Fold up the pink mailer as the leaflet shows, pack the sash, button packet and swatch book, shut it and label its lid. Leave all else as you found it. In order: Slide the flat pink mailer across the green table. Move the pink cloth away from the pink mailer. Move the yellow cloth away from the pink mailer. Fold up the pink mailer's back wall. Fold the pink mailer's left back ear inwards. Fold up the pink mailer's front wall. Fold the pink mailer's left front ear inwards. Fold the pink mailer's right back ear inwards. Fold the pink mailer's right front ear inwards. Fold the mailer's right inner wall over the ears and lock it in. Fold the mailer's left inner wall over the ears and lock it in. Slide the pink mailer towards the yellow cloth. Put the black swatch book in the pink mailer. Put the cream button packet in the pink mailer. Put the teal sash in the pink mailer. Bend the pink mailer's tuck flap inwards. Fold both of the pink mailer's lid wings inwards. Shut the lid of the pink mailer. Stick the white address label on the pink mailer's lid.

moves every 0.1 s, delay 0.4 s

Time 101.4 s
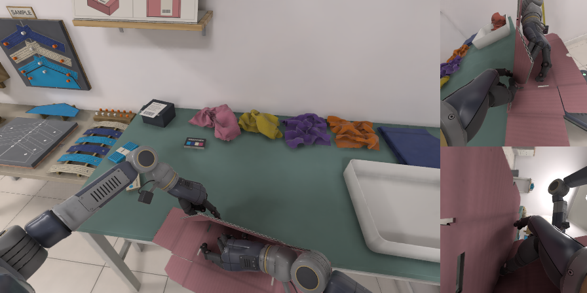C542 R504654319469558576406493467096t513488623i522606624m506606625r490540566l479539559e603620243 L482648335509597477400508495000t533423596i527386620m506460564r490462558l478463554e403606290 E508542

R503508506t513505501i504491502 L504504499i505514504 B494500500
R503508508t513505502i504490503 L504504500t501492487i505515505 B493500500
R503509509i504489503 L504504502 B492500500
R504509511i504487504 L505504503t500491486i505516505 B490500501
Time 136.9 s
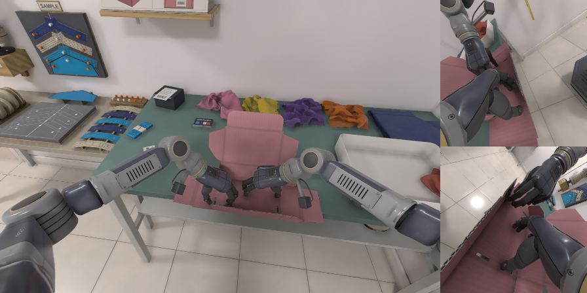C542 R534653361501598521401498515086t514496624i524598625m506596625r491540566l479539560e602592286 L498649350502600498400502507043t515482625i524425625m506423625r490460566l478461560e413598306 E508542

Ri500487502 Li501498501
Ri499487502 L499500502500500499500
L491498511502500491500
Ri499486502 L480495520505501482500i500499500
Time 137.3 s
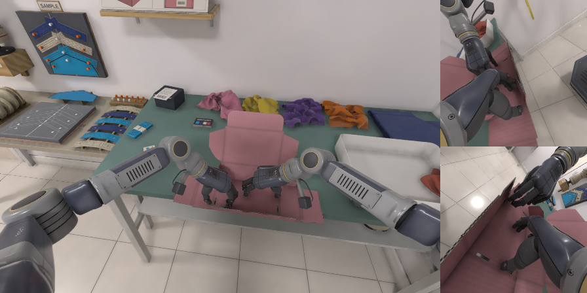C542 R534653361501598521401498515086t514496624i524598625m506596625r491540566l479539560e602592286 L498649350502600498400502506043t515482625i524424625m506424625r490460566l478461560e413598306 E508542

Rt507509501 L471496518510501481500
L467499510515501485500i499501500e482522466
Ri500485501 L466502502517501490500e482519463
R503512498 L469501497516501496500t500504500i500497500m500496500
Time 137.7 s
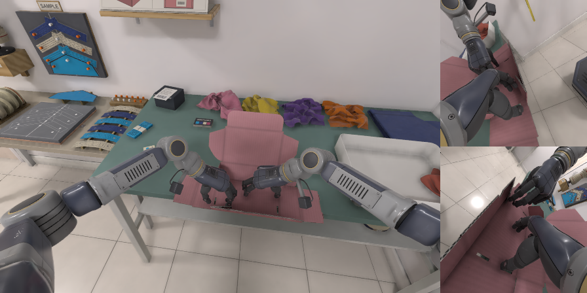C542 R534653361501598521401498515085t514496624i524598625m506596625r491540566l479539560e602592286 L497649352507600499401507507044t515482625i524423626m506424625r490460566l478461560e412600304 E508542

R503505498t508510502 L482489501508500503500t500512500i500489500m500488500
R503497498 L496475507498498508500t500514500i500487500m500486500
R502489499e503490502 L506470510493498511500
R504483498500501500500t499503500i500495499m500496500 L512471508493498511500
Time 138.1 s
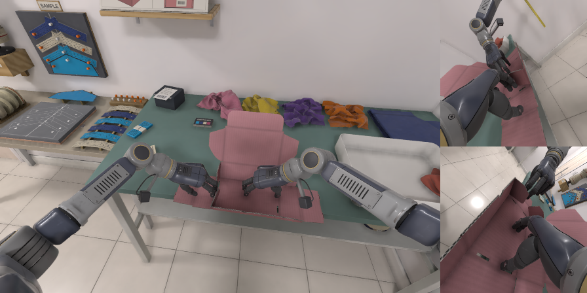C542 R534652361501598521401498515085t514496624i524597625m506596625r491540566l479539560e602592286 L484648357531593519405529512044t515483625i524423626m506424625r490460566l478461560e405610289 E508542

R522485492500505501500t494505499i500495499m500488500 L521479505496499510500e509471532
R541492485500508503500i500497499 L529489502498501508500e515478529
R551496483499510504500t496505499i500495500m500488500 L534494501499501507500e521483527
R551497486498512505500t498507499 L535497501499501506500e524486525
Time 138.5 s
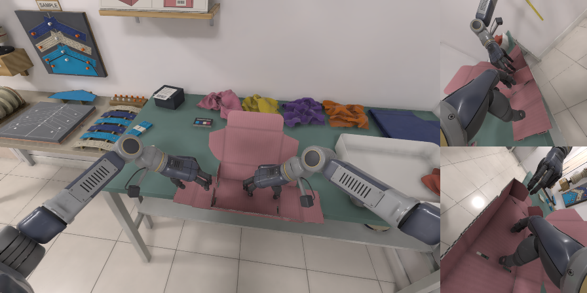C542 R535650360502598520401499515070t522505626i524583626m506596625r491540566l479539560e603590285 L479639359522595521403519512069t515495625i524411626m506411626r490460566l478461560e401604291 E508542

R550498493495516506500t499508499m500495500 L534500501499501505500
R548500500491520507500t499503500m500495500e509502482 L532503500499500504500
R545501508489522508500t500499500m500499500e504498493 L531507499500500503500
R540502515489521508500t501514498i500492499m500492498r500500499l500500498e499497505 L528512498
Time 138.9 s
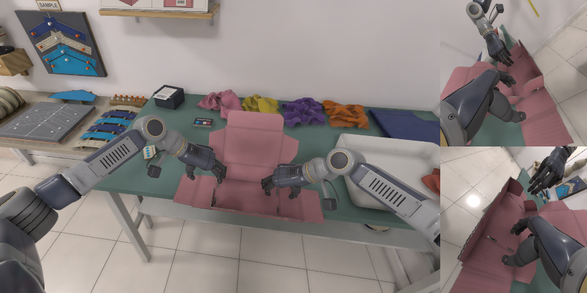C542 R550646355500598520403495526056t516510625i524579625m506584626r491540566l479539560e612589274 L490633361509598516401507511072t515497625i524410626m506410625r490460566l478461560e407593304 E508542

R524507530489518505500t500502500i501500500m500499500r499500500l500500499e487497526 L523519499
R507511544490515502500t501510499i500496499m500494499r500500499e475495546 L515525501
R498511546491512500500t499495501i500504501m500502501r500500501l500500501e467494551 L507527503
R496509543493510500500i500503500e462494547 L501526503
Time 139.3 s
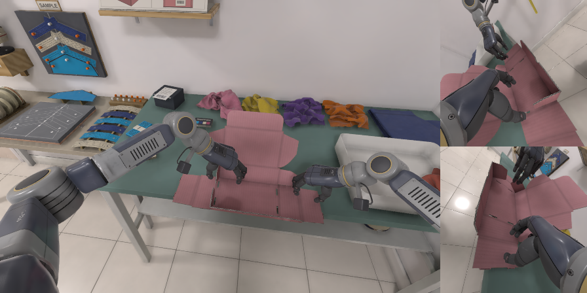C542 R571646354494599509416490553047t515515625i523576626m506577626r491540566l479539560e617590265 L504635362502599515401500512072t515497625i524410626m506410625r490460566l478461560e418590313 E508542

R492508531495507500500 L499522501
R486505513 L500517499
R483502500500501499500m500501500 L500513498
R482501495 L500512498
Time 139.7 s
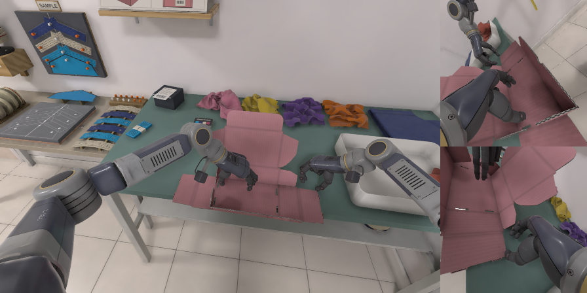C542 R577650370488599495432495573035t516523624i524573625m506573625r490540566l479539559e608588280 L512645362502599515401500512072t515497625i524410626m506409625r490460566l478461560e424593314 E508542

R485502496 L499515499
R492502499 Li501497499
L498515500
Li502496499
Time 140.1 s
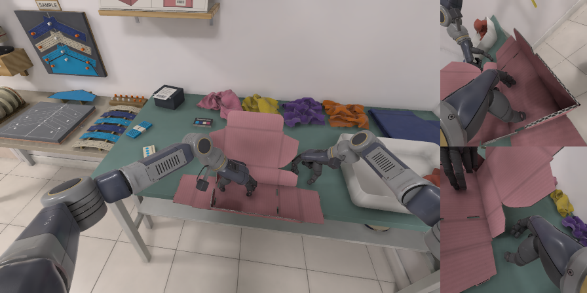C542 R573653378488599491437499577043t515518625i524576625m506576625r490540566l479539560e600587289 L513652363503599515401501512072t515497625i523411626m506409625r490460566l478461560e426597312 E508542

Li502495500
R500500494
R500499480501499501500 Lt500498500i502495501
R500495471502497503500e526503471 Lt500498500i502494501
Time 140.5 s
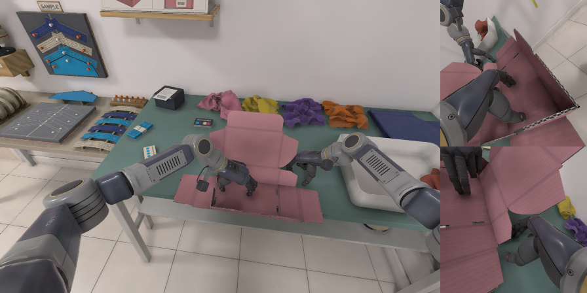C542 R569653378488599491437499577043t515518625i524576625m506576625r490540566l479539560e600588290 L513653364504599515401502512072t515498624i523412625m506409625r490460566l478461560e427598314 E508542

R498490470504494504500e523503473
R494489474507489506500t505495500e516508475
R493490483511484508500t502497500 Li500494500
R491492491515481507500t501499500 Li499494500
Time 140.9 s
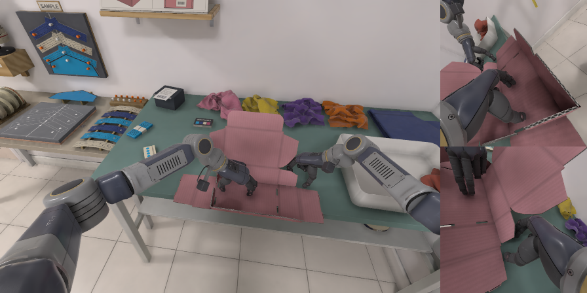C542 R569653374488599492436498577042t514519625i524576625m506576625r490540566l479539560e604589285 L513652364503599515401501511072t515498624i523411625m506409625r490460566l478461560e427598313 E508542

R488495494517480504500
R486496496519480500500 Lt501500501i499494499
R483498498520480496500
R480500498520483493500e497508496 Lt501501501i498493499
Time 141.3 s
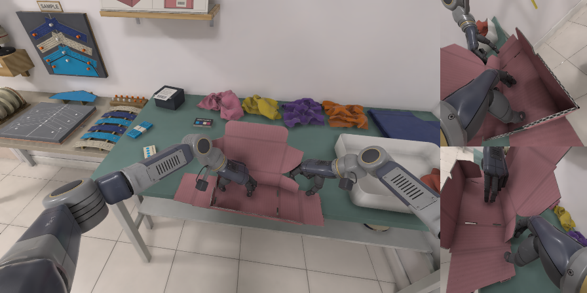C542 R567648364480598501426484565044t515518624i524576625m506576625r490540566l479539560e611593275 L513652364504599515401502512071t514496624i525410626m506409625r490460566l478461560e427598314 E508542

R474501498522487492500e498511491
R465504498522491488500m502506500e498512489 Lt501498500
R457507501520496483500i500504501m503510501e499506495 Lt501494500i499500500m500502499
R456512504514501480500i500504501m504512501 Lt501483500i500506500m500507499r500500498l500500498
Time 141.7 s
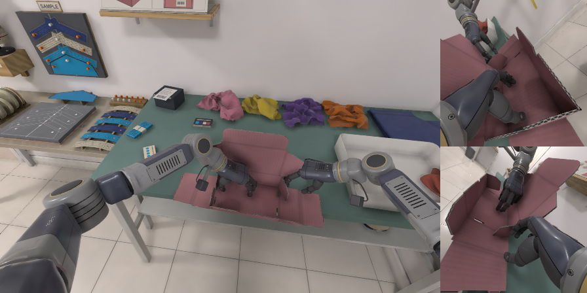C542 R562646363476594522411469534042t515517625i523574625m505574625r490540566l479539560e609600271 L513652364503599515401502512074t515498624i524408625m506409625r490460566l478461560e427598314 E508542

R463513509506504481500i500505501m504515501 Lt501472500i501510500m500512499r500500497l501500497
R471513511501503486500m504519502 Li501505501m500509500
R487505510501503492500i500499500m504515501 Lt502482500i502499501m500501500r500500497l501499497
Lt503491500i502498500m500495500r500500497
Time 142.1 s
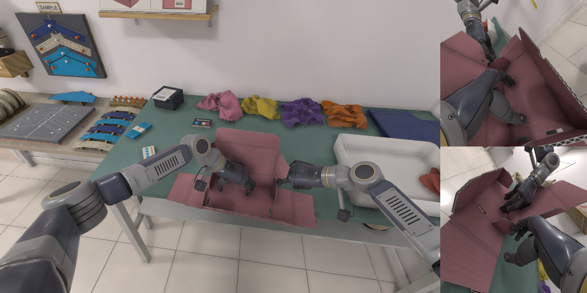C542 R554646366487585550405476518038t515517625i524573625m503567624r490540566l479539560e608604267 L511653364504599516401503512077t514503624i522411625m506410625r490460566l479461559e425599313 E508542

Rm502505501 Lt503497500i501497500m500494500l500500498
Ri500499499m501502501 Lt502500500i501496500m500495500r500500497l500500498
Rm500499501 Lt502503501i502494501m500496501r500499498
R507499496498498503500m499497501 Ll500499499
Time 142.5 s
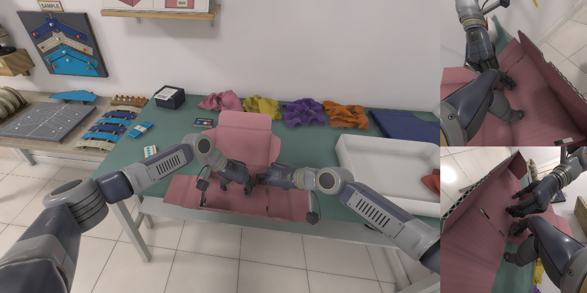C542 R545650369506583555403493522047t515517625i524578626m508580625r490540566l479539560e609599274 L513652364504599516401502511057t513491625i522417625m506420625r490460563l479461556e427598313 E508542

R519494488494493512500m499495500 Lt502504501i502492501m500498501r500499500l500500501
R528491486490492519500m499495500 Lt502505500r500499502l500500502
R529492491485497519500m498495500e501503495 Lm500499500
R527496496479503515500m498496500 Lr500500503l501501502
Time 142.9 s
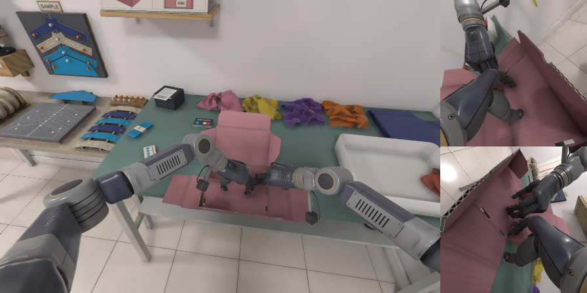C542 R545649369507583556403493522048t515517625i524576625m510584626r490540566l479539560e608598274 L513652364503599516401501511059t513490624i522419625m506413625r490460560l479460554e427598314 E508542

R524498499477508511500 Lt502505500l501501502
R520499501477513509500 Li502490500m500499500r500501502
R517500502478516507500
R513502505479518507500e501489508 Lr500500501l500500501
